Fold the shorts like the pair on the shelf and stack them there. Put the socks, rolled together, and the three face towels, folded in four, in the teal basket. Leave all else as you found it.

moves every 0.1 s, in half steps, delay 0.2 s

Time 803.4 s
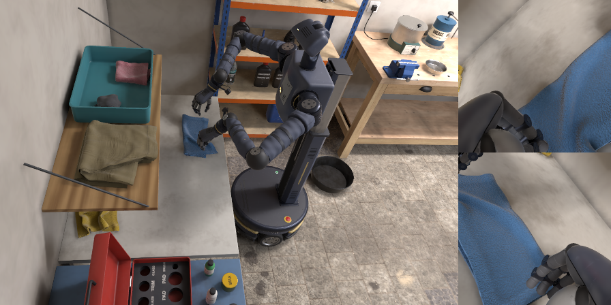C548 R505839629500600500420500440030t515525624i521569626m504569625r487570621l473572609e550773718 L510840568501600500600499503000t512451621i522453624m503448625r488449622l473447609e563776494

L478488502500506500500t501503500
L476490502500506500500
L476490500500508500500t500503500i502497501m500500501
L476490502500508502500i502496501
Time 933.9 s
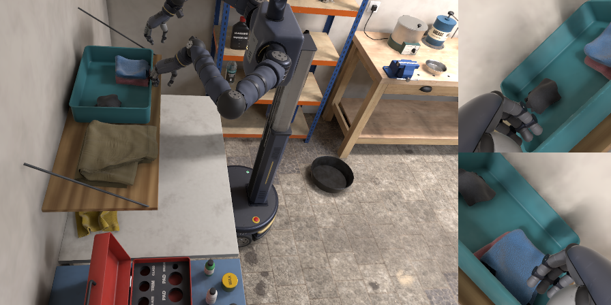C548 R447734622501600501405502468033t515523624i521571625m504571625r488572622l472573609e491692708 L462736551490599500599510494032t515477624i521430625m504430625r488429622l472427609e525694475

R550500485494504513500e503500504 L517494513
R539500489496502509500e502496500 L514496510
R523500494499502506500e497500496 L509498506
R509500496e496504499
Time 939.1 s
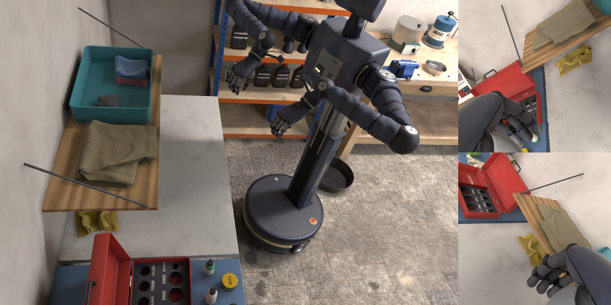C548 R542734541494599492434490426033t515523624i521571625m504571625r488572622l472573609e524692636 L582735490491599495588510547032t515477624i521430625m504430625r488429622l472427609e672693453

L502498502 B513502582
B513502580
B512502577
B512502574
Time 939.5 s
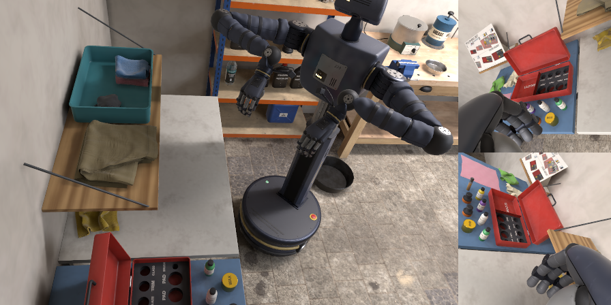C548 R553734511496599491454490412033t515523624i521571625m504571625r488572622l472573609e513692598 L605735471492599493573510567032t515477624i521430625m504430625r488429622l472427609e701693458

B511502571
B510502568
B510502564
B509502559
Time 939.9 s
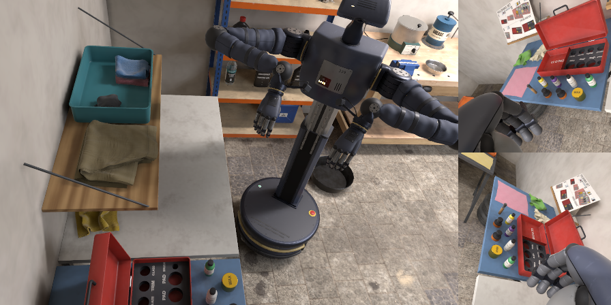C548 R569734488498599490474490404033t515523624i521571625m504571625r488572622l472573609e511692564 L628735460494599492557510581032t515477624i521430625m504430625r488429622l472427609e725693468

B508502553
R498500502 B507502549
B507502544
L498500502 B506502538
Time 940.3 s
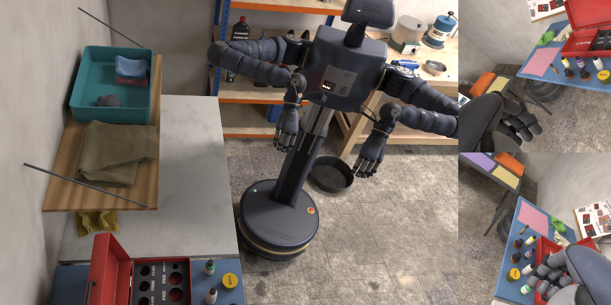C548 R584734472499599490490490401033t515523624i521571625m504571625r488572622l472573609e514692538 L647735455495599491543510590032t515477624i521430625m504430625r488429622l472427609e741693478

B504502532
L498500500500502500500 B503502526
B502502521
L498498502 B501502514
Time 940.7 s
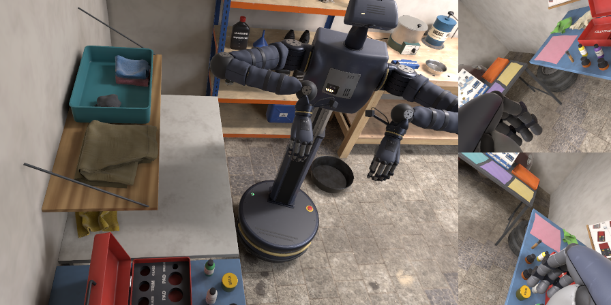C548 R594734465500599490500490401033t515523624i521571625m504571625r488572622l472573609e518692524 L658735453496599490535510593032t515477624i521430625m504430625r488429622l472427609e750693486

R496500503500502500500 B500502508
B504502504
B514502502
B528502498
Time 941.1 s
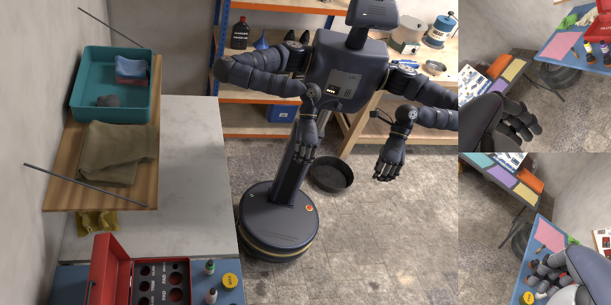C548 R597734463500599490502490401033t515523624i521571625m504571625r488572622l472573609e519692519 L662734453497599490532510594032t515477624i521430625m504430625r488429622l472427609e753693488

L500504488 B540501490
B550500486
B557499487
R495502495 B560499488
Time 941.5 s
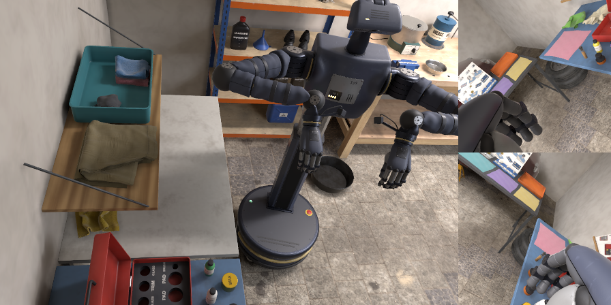C548 R598734447500599490504490401033t515523624i521571625m504571625r488572622l472573609e518692501 L662734438496599490530511595032t515477624i521430625m504430625r488429622l472427609e752693474

L498500502 B560499490
B557498491
B551498492
B542498494
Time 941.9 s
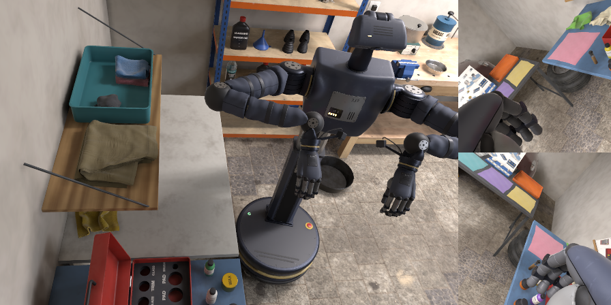C548 R592734421501599490503490401033t515523624i521571625m504571625r488572622l472573609e514692476 L657735412497599490531510594032t515477624i521430625m504430625r488429622l472427609e747693448

B531498496
B517498496
B506498497
B501498495
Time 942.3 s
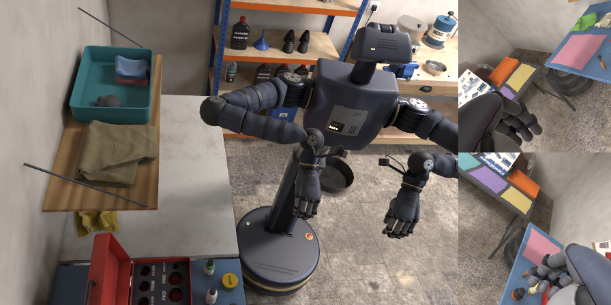C548 R589735406501600491502491400033t515523624i521571625m504571625r488572622l472573609e511692464 L653735396497600491532510594032t515477624i521430625m504430625r488429622l472427609e744693433

B501498488
B503498479
B506498471
B508498463
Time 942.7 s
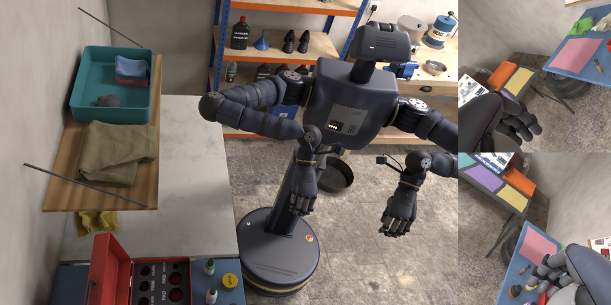C548 R584734410500599490497490401033t515523624i521571625m504571625r488572622l472573609e509692468 L648734397496599490537511592032t515477624i521430625m504430625r488429622l472427609e741693428

R493502497 L493502495 B509498456
B509498449
B510498443
B511498438
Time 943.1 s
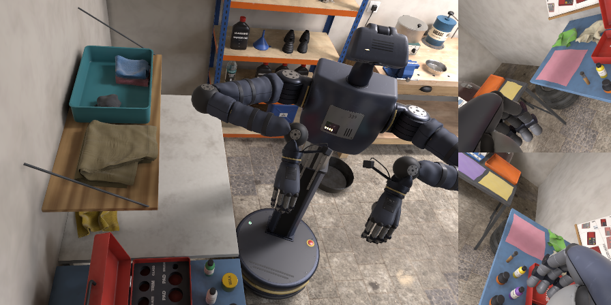C548 R569734413499600490485490402033t515523624i521571625m504571625r488572622l472573609e502692482 L631735392495599491548510587032t515477624i521430625m504430625r488429622l472427609e727693411

B512497433
R497502496 B513497429
L496500499 B514497425
B514497424
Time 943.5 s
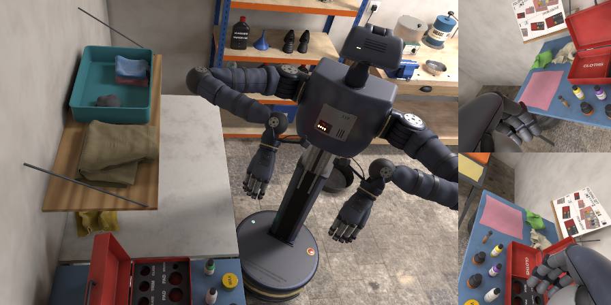C548 R548734424497599490465490407033t515523624i521571625m504571625r488572622l472573609e496692506 L604735391493599492565510576032t515477624i521430625m504430625r488429622l472427609e701693390

B514497421
B515497419
B515497418
B514497420
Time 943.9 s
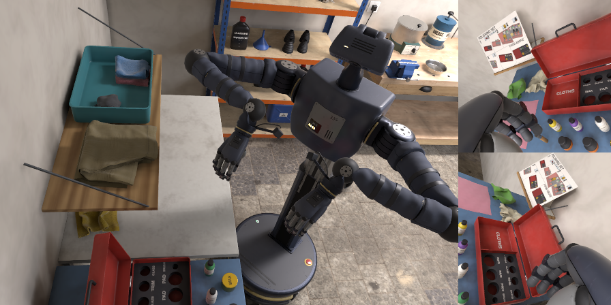C548 R525734443494599492444490418033t515523624i521571625m504571625r488572622l472573609e495692534 L571734397492599494581510558032t515477624i521430625m504430625r488429622l472427609e665693372

B514497420
B514497421
B513497425
B512497429
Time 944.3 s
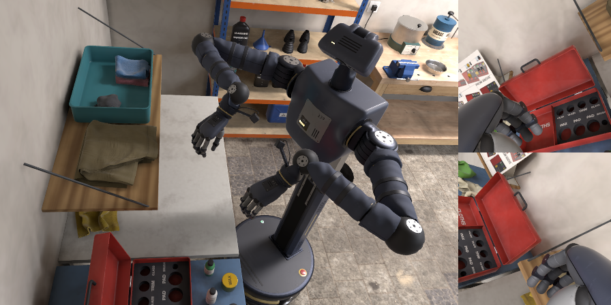C548 R507734466493599493425490435033t515523624i521571625m504571625r488572622l472573609e501692562 L540735410490599497593510536032t515477624i521430625m504430625r488429622l472427609e625693363

B511497432
B511497436
B510497442
B508497448
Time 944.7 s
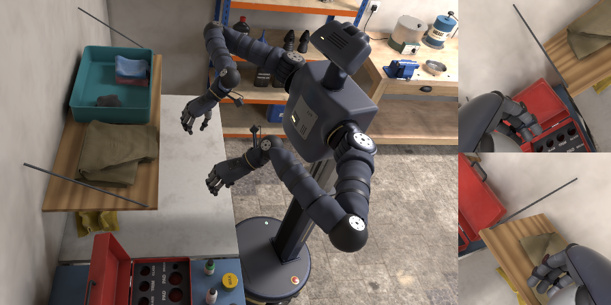C548 R497734490491599495413490452033t515523624i521571625m504571625r488572622l472573609e511692585 L518734428490599499598510515032t515477624i521430625m504430625r488429622l472427609e591693364

B507497454
B506497458
L504498497 B505497465
L504500497 B504497472
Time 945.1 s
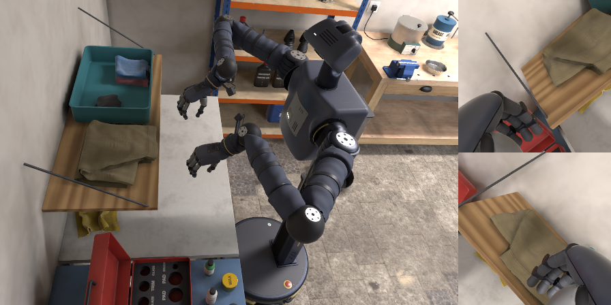C548 R493734507491599496407490465033t515523624i521571625m504571625r488572622l472573609e521692599 L504735443490599500599510501032t515477624i521430625m504430625r488429622l472427609e567693368

B502497479
R501500496 B501497487
hold
hold
